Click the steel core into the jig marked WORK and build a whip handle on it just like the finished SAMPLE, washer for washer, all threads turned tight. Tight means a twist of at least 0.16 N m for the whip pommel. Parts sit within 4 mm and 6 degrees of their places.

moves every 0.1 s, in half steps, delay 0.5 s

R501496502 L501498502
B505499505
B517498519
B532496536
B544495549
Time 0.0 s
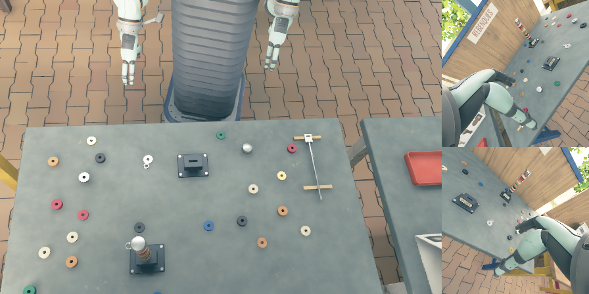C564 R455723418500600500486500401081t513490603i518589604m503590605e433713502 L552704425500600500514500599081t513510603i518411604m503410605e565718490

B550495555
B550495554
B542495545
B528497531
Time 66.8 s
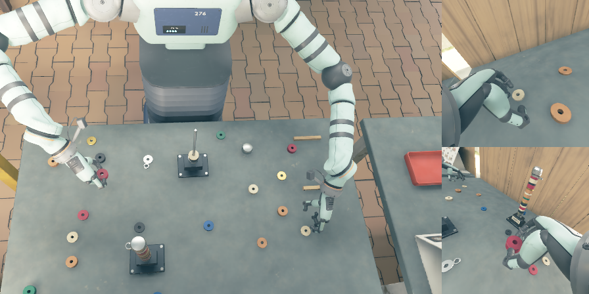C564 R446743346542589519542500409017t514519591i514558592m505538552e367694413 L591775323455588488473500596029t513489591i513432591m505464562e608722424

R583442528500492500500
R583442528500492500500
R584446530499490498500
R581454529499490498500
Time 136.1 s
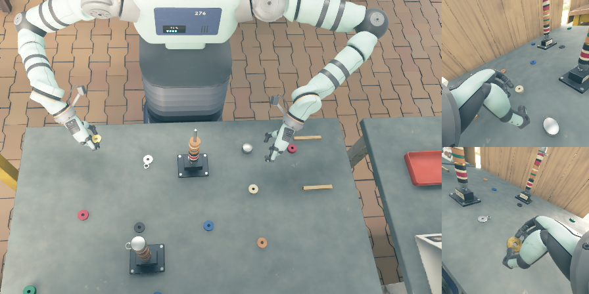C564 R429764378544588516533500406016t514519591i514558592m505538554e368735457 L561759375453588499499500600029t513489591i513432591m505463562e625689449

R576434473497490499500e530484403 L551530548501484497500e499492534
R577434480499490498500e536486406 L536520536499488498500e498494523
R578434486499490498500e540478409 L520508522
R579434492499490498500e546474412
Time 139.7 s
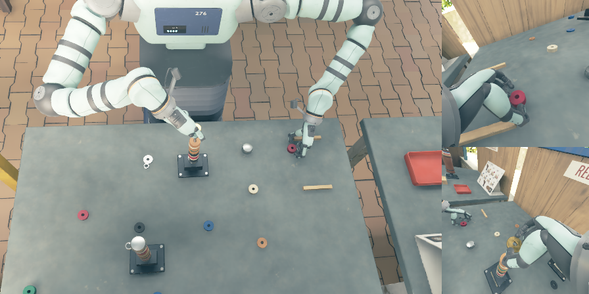C564 R502720368538589527559500419016t515519591i515558591m505537555e406716384 L586782387455588487474500596026t513487590i513434592m505463563e627696464

hold
R496498502
hold
R496500502 L498498501
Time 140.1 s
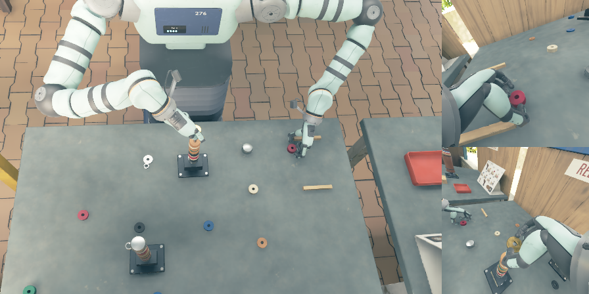C564 R502722368538589527559500419016t515519591i515558591m505537555e406717385 L586782387455588487474500596026t513487590i513434592m505463563e627695464

R499512503 L498504501
R499528503e502532513 L498508501t500498500i500503500
R496542502 Lt500496500i500505500
R496548502 L499498503t501496500
R498540501 Li501505500
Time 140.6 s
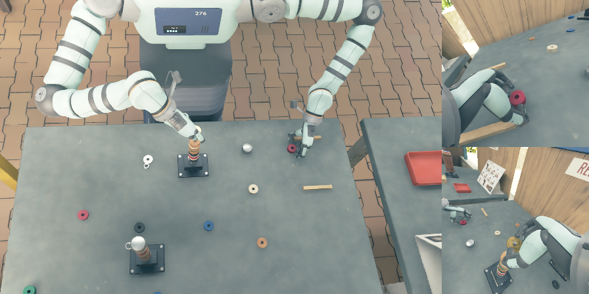C564 R502723368538588527559500419016t515519591i515558591m505537555e406718385 L586782387455588487474500596026t513487590i513434592m505463563e627696464

R499528503i500497499 Li501505500
R497520504t500501500i500499500 Lt500499500
R496512502t500499500i500501500 Li500501500
R498506501t500498500i500501500 Lt500495498i501506497m500500499
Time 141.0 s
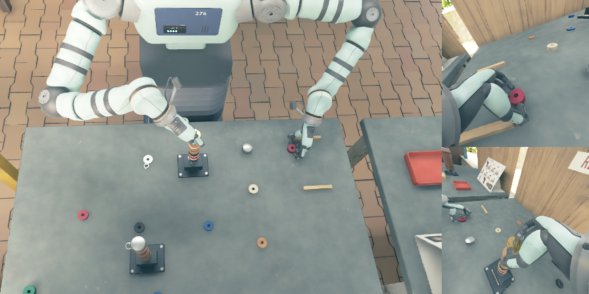C564 R502731368538588527559500419016t515519591i515558591m505537555e406725389 L586783387455588487474500596021t513484590i514438592m505463563e627697464

R496500500t500497500i500502500 Lt501488496i502512494m500500497
R479492488t500497500i500503500 Lt501484495i503516492
R461486475500502500500t499495500i499507500m500500501 Lt501487496i502514494m500500497
R451492464500508500500t498495500i499508500m500499504 Lt501485495i502515493m500500497
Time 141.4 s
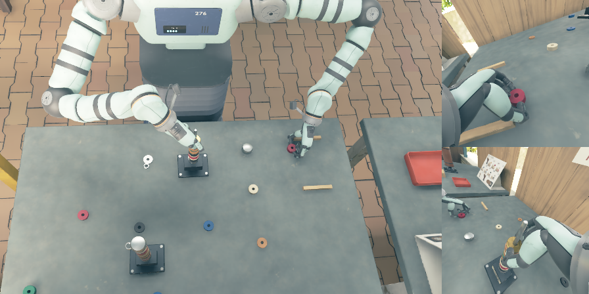C564 R502737368538588527559500419016t515519591i514558592m505537555e405729391 L586783387455588487474500596018t514483591i514442592m505463563e626697464

R447504457500516500500i499506500m500500505e471506519 Lt501487495i502514494
R454520458500524500500m500500505 Lt501488496i503513495m500500497
R463532462500532500500m500500504 L499494503t500489496i502513495
R468538462500536500500 L498476501t500490497i502512496m500500497
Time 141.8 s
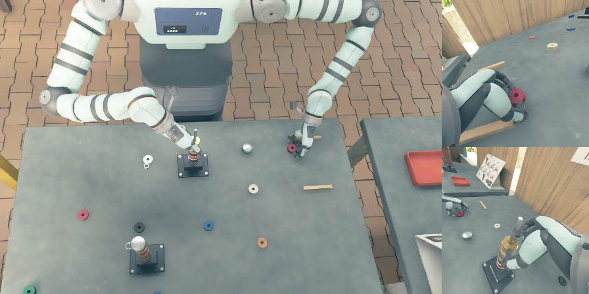C564 R497736364538588527557500418024t515514591i514563591m505537555e402727392 L586783387455588487474500596016t514482591i514442591m505463559e627697464

R470540461498538501500 L496454500t500491497i501511496
R471538463498538501500 L485436492500504500500t500492497i501510496m500500498
R471538463499536498500 L470426479500508500500t500493497i501509496m500499498
R471540463499536498500 L449426465500514500500t500494498i501508497
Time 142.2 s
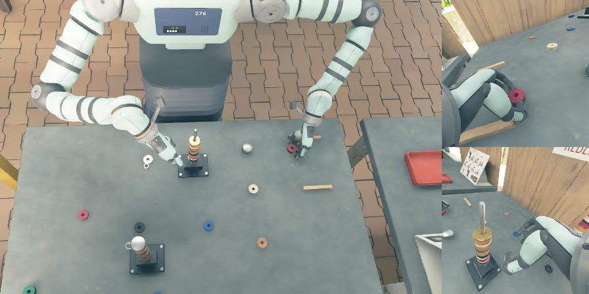C564 R489740356542588521543501410028t513511591i513567591m505537561e397730396 L586783387455588487474500596016t514481591i515442592m505463556e627697464

R471540463498538501500 L435428454500520500500t500495498
R472540462498538501500 L429430451501522502500i501507497
R472540462498536501500 L426430450501522502500t500496498
R473538464498536501500 L424428455498522501500
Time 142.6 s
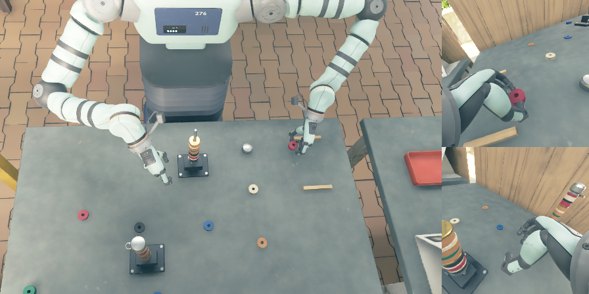C564 R483749347547588508517501401028t513511591i513567591m505537562e396735401 L583771385455588488476500597016t514481591i514442592m505463554e626686462

R471538465500538500500 L420426461498522501500
R473538464500538500500 L417426468500522500500
R472540462498536501500 L413426474500522500500
R473538464498534501500 L413428483500520500500e481494440
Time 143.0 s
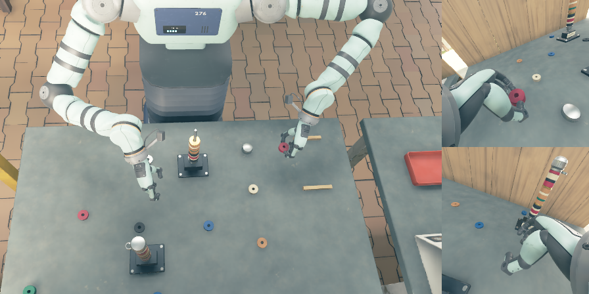C564 R477759337547588495489500401028t513511591i513567591m505537562e399741404 L568756374453588496491500600017t514481591i514442592m505462553e625683452

R477534467498534501500 L412430490501520502500e476488438
R481526476498528501500 L411430495499522503500e474494439
R488518484498518501500 L411430500498522501500e469490437
R494508492500510500500 L410432502500520500500e463488434
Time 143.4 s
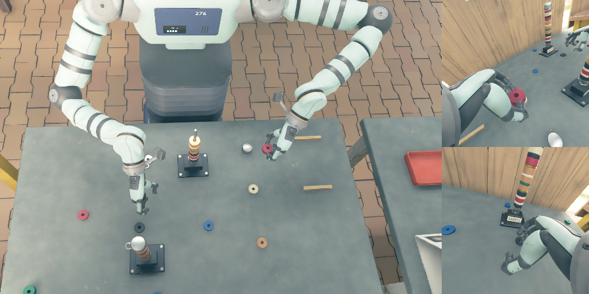C564 R470769327543588481460501408028t513511591i513567591m505537562e404746406 L548739366454589505510500600017t514481591i514442592m505462553e622683440

L408436503500520500500
L411456506501520502500
L419474504498516501500
L437488504498512501500
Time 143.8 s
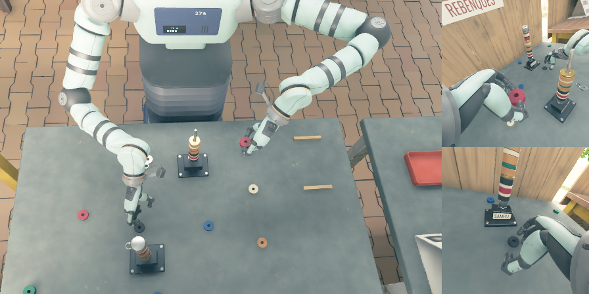C564 R466775322539588474445500417028t513511591i513567591m505537562e409748406 L531726365455588511524500597017t514481591i514442592m505462553e617681426

L457496503500508500500
L479498504501504502500
L495498503
L501498502498500501500
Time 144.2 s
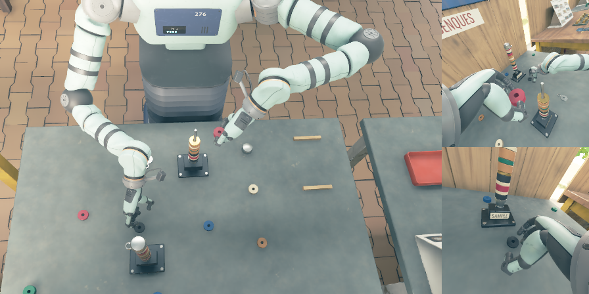C564 R466775322539588474444500417028t513511591i513567591m505537562e410748406 L512717365457589518538500593017t514481591i514442592m505462553e607679412

hold
L499498503
hold
Re481472480
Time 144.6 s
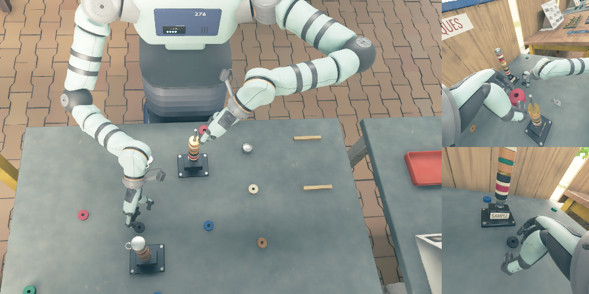C564 R466775322539588474444500417028t513511591i513567591m505537562e410748406 L506717365457588520541500591017t514481591i514442592m505462553e603679408

Re462448463
Re462436459
Re468434458
Re475430459
Re483442466
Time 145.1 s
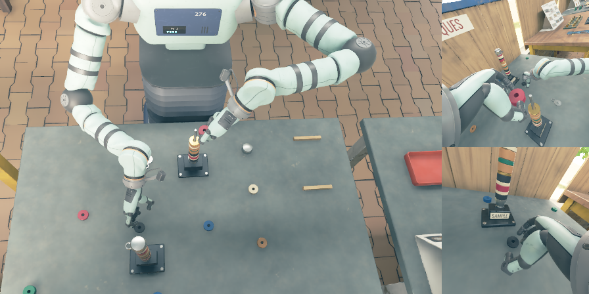C564 R466775322539588474444500417028t513511591i513567591m505537562e408746404 L507717365457588519541500591017t514481591i514442592m505462553e603679408

hold
hold
hold
R493508486t500501500 L492496506
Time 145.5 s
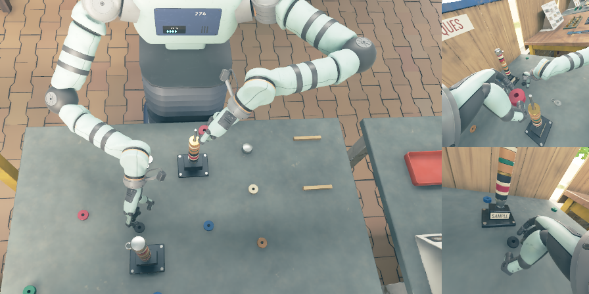C564 R466775322539588473443500418028t513511591i513567591m505537562e401732396 L506717365457588519541500591017t514481591i514442592m505462553e603679408

R486520471t500504499i500497499 L483496511
R486524471t500501500i500498500 L479498512
R488524479t500503500i500498500 L479500512
R492524488t500499500i500500501 L483502511
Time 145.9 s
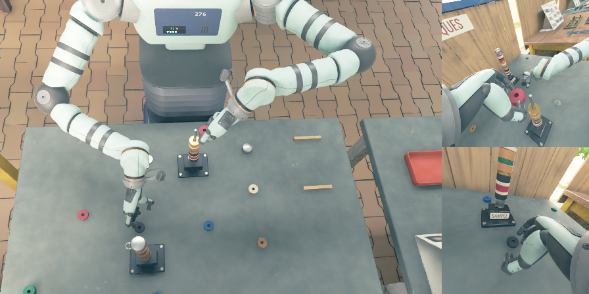C564 R466775322539588473443500418028t513511591i513567591m505537562e400729393 L507717365457588519541500591017t514481591i514442592m505462553e603679408

R496520497 L487504509
R500510500 L492504506
R501500502e504496496 L496504504
L499504503
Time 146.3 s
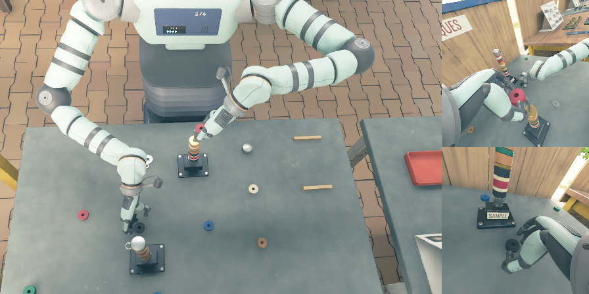C564 R463781316539588474444501417025t513513591i513565591m505537562e402729393 L503717367457588519541500591017t514481591i514442592m505462553e601679406

L499506503
L499508503
L501508502
L501506502
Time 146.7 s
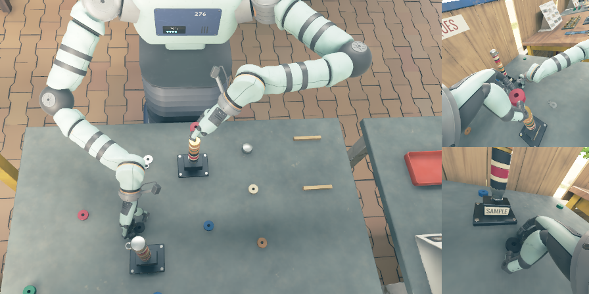C564 R463784315539588474444500417026t513513590i513566592m505537562e403730393 L501718368457588519541500591017t514481591i514442592m505462553e600680405

L499500503
hold
hold
hold
